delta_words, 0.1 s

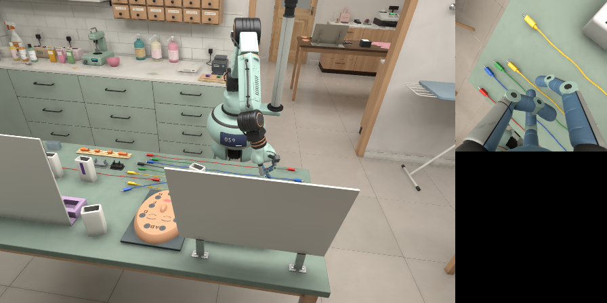R 195 677 879, 39 92 -9, -92 38 -4, 26, tips 0 28 102, 15 9 146, -15 8 146. Base. Camera 755, 2 54 84, 100 -4 0

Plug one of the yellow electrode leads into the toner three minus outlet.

R right 20 down 16 away 15 tipaway 3 cw 4 tipright 12i500500500m500500500 B500500500
